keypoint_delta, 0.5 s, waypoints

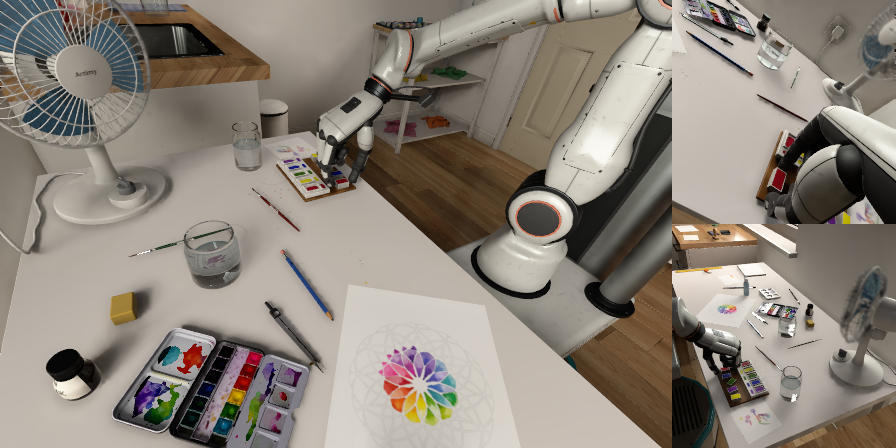R 42 409 674, 0 100 0, -89 0 -46, 20, tips 21 38 177, 21 95 178, 9 62 105, -14 57 94, -30 55 85. Base. Camera 436, 4 63 77, 100 -7 0

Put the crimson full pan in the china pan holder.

R500500500482499492517500510t500510498i501488498m500500497r500501497l501501497 B500500500
